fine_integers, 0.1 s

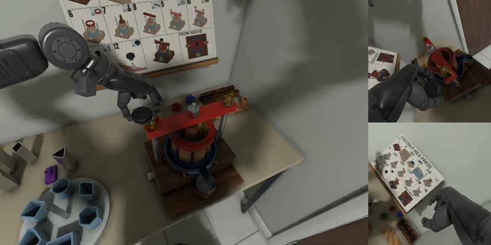R 590 -330 502, 21 15 -97, 79 56 26, 22, tips 14 21 124, 15 73 126, 6 43 74, -10 40 66, -21 39 59. L 464 13 242, 0 0 -100, -21 98 0, 47, tips 15 -15 125, 24 -77 125, 6 -77 125, -10 -43 56, -22 -42 51. Base. Head -13 43. Camera 112 -19 579, 65 -16 -74, -22 -98 2
59031,-33035,50244,13835,26626,3496,2248,1449,2068,12429,1501,7313,12566,620,4318,7391,-976,4000,6577,-2138,3890,5932,46434,1290,24154,3246,-31233,-37,4725,1547,-1470,12461,2443,-7701,12542,624,-7689,12548,-1003,-4256,5591,-2185,-4157,5080,0,0,0,-2204,7578

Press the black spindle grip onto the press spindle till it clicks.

59015,-33033,50292,13817,26630,3497,2231,1411,2061,12429,1492,7336,12562,637,4308,7370,-980,4043,6593,-2128,3893,5913,46222,-2644,28238,3245,-31242,-9,3259,1740,-4458,11751,2271,-6158,12245,598,-6133,12130,-1055,-4210,5645,-2110,-4077,5146,4,1,-1,-2195,7578
